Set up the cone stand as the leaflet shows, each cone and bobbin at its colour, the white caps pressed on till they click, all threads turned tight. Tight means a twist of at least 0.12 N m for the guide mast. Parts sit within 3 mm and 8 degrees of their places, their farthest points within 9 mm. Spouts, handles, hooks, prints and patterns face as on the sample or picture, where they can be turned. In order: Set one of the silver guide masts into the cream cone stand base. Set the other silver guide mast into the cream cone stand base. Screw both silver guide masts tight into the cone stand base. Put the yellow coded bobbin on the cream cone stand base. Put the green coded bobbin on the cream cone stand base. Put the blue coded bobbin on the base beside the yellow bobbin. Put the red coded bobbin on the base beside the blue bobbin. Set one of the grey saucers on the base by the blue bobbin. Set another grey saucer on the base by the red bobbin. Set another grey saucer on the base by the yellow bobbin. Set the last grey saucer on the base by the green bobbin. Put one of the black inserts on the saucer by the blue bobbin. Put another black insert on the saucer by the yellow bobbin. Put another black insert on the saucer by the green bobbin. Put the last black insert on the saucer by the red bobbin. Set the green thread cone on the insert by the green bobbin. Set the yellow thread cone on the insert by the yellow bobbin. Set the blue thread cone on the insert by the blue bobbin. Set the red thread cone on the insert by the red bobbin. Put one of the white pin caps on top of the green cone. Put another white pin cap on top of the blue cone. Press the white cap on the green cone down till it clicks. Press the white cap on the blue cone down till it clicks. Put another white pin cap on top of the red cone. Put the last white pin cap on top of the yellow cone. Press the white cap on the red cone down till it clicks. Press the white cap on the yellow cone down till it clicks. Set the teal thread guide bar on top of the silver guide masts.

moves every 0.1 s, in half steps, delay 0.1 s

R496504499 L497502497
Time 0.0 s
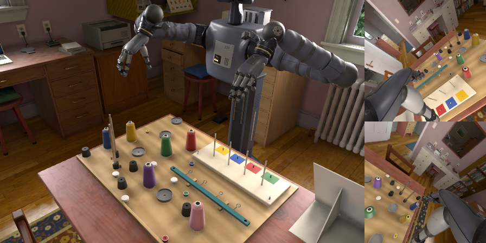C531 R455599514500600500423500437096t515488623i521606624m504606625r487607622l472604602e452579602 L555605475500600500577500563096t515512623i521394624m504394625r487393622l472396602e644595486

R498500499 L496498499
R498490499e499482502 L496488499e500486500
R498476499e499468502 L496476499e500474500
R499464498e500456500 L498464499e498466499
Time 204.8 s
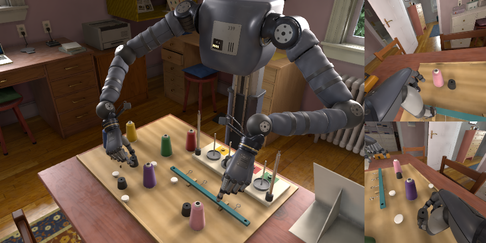C531 R452668462555583494490499400014t515525624i516565625m506543568r490540560l479539554e436599561 L530654407467594510529500596049t515497624i515410625m506456574r490460566l479461559e633612445

R553462489502468499500t502514497m500500497r500501498l500501498
R563470485501464498500
R565476486500462500500m500501498r500501498l500501498
R565480486500462500500
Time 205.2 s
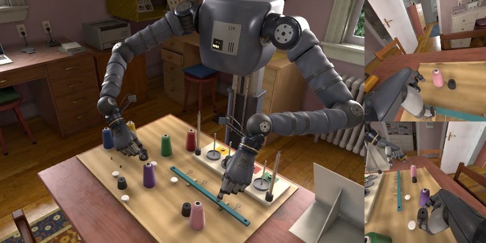C531 R464660460555583508514500401014t515525624i516565625m506543564r490541557l478540552e434595555 L531654407467594510529500596049t515497624i515410625m506456574r490460566l479461559e633612445

R567482487500462500500
R567482487500462500500
R567484491500462500500e512492447
R568486495501464498500e513490450
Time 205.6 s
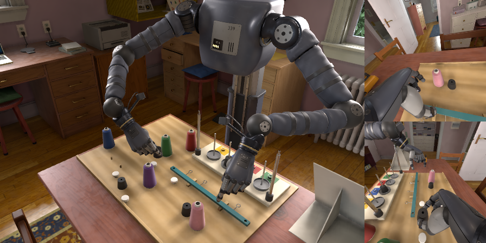C531 R478656458551583523541500409014t515525624i516565625m506544563r490542556l478541551e437595545 L531654407467594510529500596049t515497624i515410625m506456574r490460566l479461559e633612445

R568482497501464498500
R568482502500462500500
R567484506500462500500
R567484512500462500500
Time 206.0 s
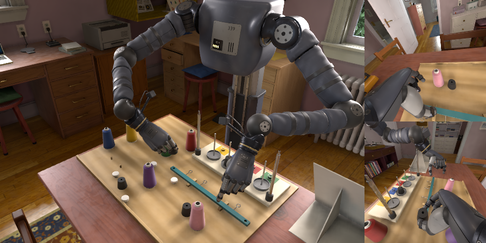C531 R492652459543583536565500424014t515525624i516565625m506544563r490542556l478541551e441594534 L531654407467594510529500596049t515497624i515410625m506456574r490460566l479461559e633612445

R567484514500464500500
R566484518500464500500
R565484521500462500500e520488460
R563484525500462500500
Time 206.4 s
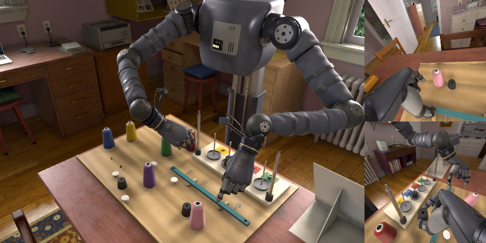C531 R506648463531583546583500444014t515525624i516565625m506544563r490542556l478541551e446594526 L531654407467594510529500596049t515497624i515410625m506456574r490460566l479461559e633612445

R563484527500462500500
R563484527500464500500
R562484529500464500500
R566484532501466498500e529492465
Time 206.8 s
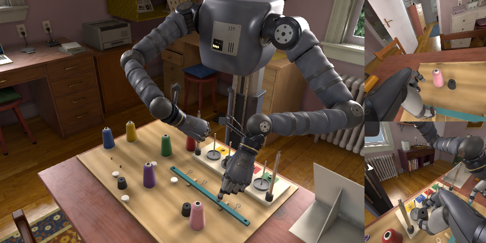C531 R519644469517583553595501469014t515525624i516565625m506544563r490542556l478541551e451592518 L531654407467594510529500596049t515497624i515410625m506456574r490460566l479461559e633612445

R566482532502472499500e526490468
R553486526502482501500
R536492519500492500500
R516496509
